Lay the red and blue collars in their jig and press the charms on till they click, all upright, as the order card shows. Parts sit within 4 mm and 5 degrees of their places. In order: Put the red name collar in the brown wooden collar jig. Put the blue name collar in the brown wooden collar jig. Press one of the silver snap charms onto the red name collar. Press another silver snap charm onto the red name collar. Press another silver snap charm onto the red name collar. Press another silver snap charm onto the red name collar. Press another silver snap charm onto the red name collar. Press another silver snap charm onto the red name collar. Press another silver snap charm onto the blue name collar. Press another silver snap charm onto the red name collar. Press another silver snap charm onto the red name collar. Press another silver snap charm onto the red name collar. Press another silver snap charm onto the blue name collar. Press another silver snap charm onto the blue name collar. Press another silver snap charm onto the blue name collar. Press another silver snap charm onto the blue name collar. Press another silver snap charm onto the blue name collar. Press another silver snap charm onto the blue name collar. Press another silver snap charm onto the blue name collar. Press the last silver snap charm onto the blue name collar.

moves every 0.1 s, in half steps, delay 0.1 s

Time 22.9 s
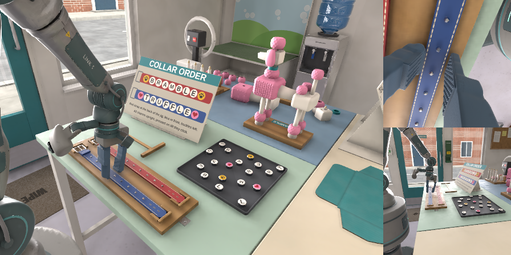C530 R442631402491599489436486425028e425497349

R582468520499482502500
R611484527499478502500
R622494530500474500500
R626498531499472498500
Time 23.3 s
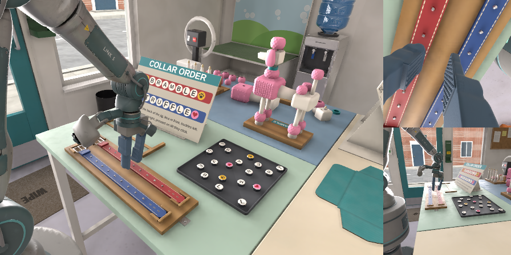C530 R463627407491599488449485416028e433499354

R626498533499470498500
R626498533501468498500
R626498531501468498500
R626498531499468496500
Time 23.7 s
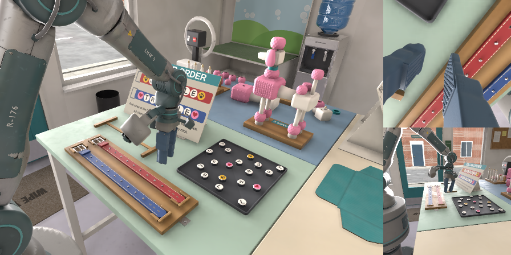C530 R489627414493599486469484406028e446507363

R626498533499466496500
R625498535501466496500
R628498534501466498500
R626498533499466498500
